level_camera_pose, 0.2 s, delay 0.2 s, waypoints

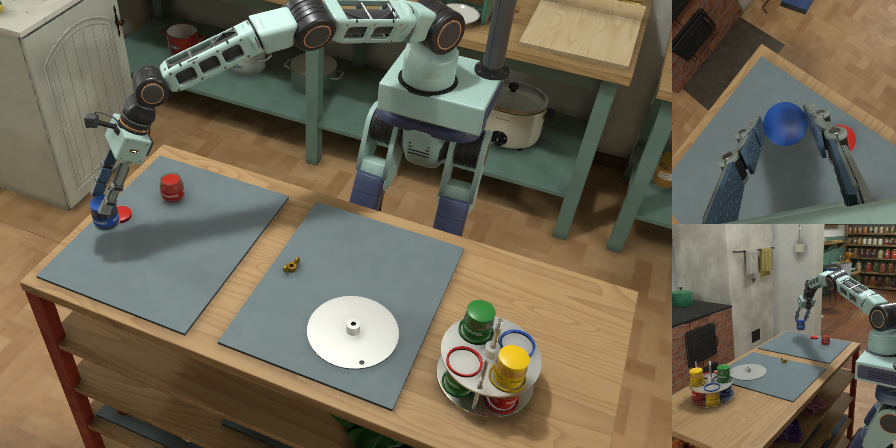R -476 1053 1207, -45 86 -23, -45 0 89, 53. Base. Camera 1999, 2 68 73, 100 -3 0
R381763552455586477455500589053 B500500500

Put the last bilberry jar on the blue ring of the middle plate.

R396743547455587478456500590040
